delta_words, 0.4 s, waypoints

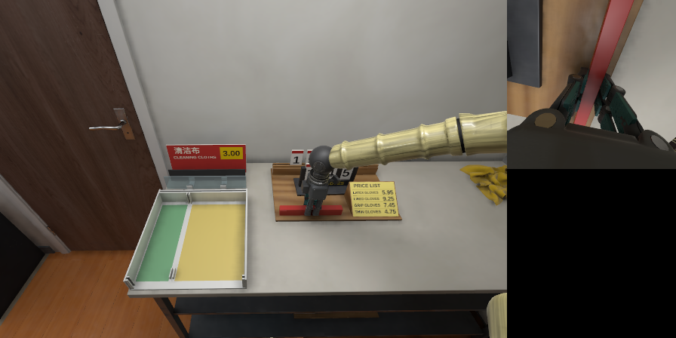R 214 696 584, 0 100 0, 0 0 -100, 21. Base. Camera 735, 0 65 76, 100 0 0

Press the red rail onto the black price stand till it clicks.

R right 34 up 117 away 51 tipaway 17 ccw 1 close 21 B500500500
